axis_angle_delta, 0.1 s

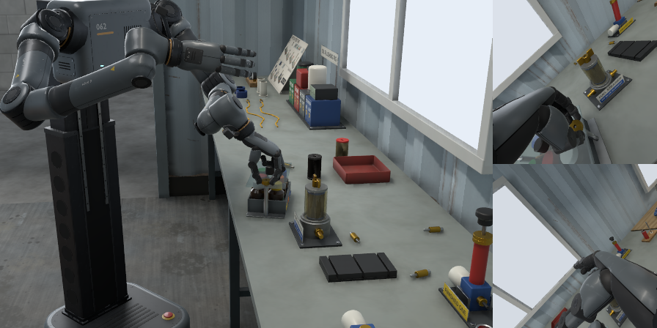R 614 -67 472, -8 97 -22, 100 7 -7, 96, tips 17 -13 122, 29 106 123, 6 107 125, -18 107 121. L 622 70 115, 0 0 -100, -78 -63 0, 20, tips 17 -29 123, 25 -64 124, 6 -66 124, -13 -41 65. Base. Camera 1547 -1156 692, -59 73 -33, 78 63 0

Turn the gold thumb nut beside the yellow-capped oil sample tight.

right position: 0.0 0.1 0.1; rotation: -0.86 -0.50 -0.10 0.1
left position: -0.1 0.0 0.1; rotation: -0.01 -0.01 -1.00 21.5; gripper: 0.4; thumb: 0.1 -1.3 -0.4; index: -0.1 0.7 -0.3; middle: 0.0 0.6 -0.3; ring: 0.0 0.0 -0.3
base: 0.0 0.0 0.0
